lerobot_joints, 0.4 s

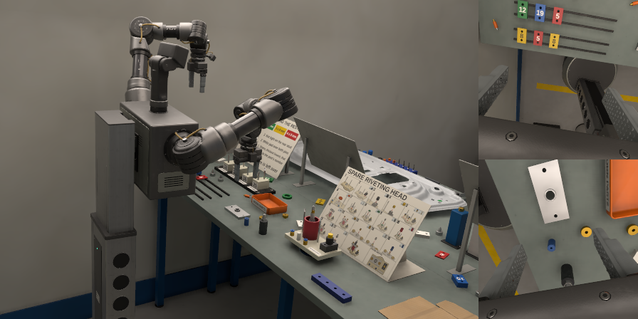R joints 115 1 -107 109 -67 18 -76, 434 -10 178, 1 0 -100, 100 7 1, 78. L joints -7 147 25 102 -84 57 123, 389 420 462, 0 0 -100, 0 -100 0, 110. Torso joints 749. Base. Camera -649 -1840 961, 47 82 -32, 88 -47 7
{"right_j1.pos": 115.0, "right_j2.pos": 1.3, "right_j3.pos": -106.6, "right_j4.pos": 108.7, "right_j5.pos": -67.0, "right_j6.pos": 18.3, "right_j7.pos": -76.4, "right_grip.pos": 71, "left_j1.pos": -7.2, "left_j2.pos": 146.6, "left_j3.pos": 24.9, "left_j4.pos": 102.0, "left_j5.pos": -83.6, "left_j6.pos": 56.6, "left_j7.pos": 122.8, "left_grip.pos": 100, "t1.pos": 748.5, "forward.pos": 0.0, "left.pos": 0.0, "turn_left.pos": 0.0}

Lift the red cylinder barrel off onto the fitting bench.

{"right_j1.pos": 118.4, "right_j2.pos": 14.8, "right_j3.pos": -108.7, "right_j4.pos": 112.3, "right_j5.pos": -69.2, "right_j6.pos": 21.3, "right_j7.pos": -86.9, "right_grip.pos": 67, "left_j1.pos": -7.2, "left_j2.pos": 146.6, "left_j3.pos": 24.8, "left_j4.pos": 102.0, "left_j5.pos": -83.6, "left_j6.pos": 56.6, "left_j7.pos": 122.7, "left_grip.pos": 100, "t1.pos": 748.4, "forward.pos": 0.0, "left.pos": 0.0, "turn_left.pos": 0.0}
